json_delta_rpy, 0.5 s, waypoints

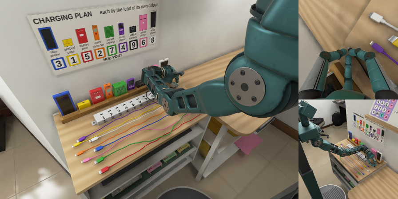R 571 -289 24, 0 -65 -76, -5 76 -65, 8, tips 0 -13 152, 9 5 151, -11 6 153. Base. Camera 10 283 592, 61 -42 -67, -55 -83 1

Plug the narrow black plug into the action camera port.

{"arm": {"position": {"x": -0.5, "y": -1.7, "z": -2.8}, "rotation": {"roll": 0.0, "pitch": 5.9, "yaw": 0.0}, "grip": 0.15, "thumb": {"thumb_x": 0.0, "thumb_y": 0.5, "thumb_z": 0.0}, "index": {"index_x": 18.1, "index_y": 10.1, "index_z": 7.1}, "middle": {"middle_x": 0.1, "middle_y": 0.4, "middle_z": 0.0}}}
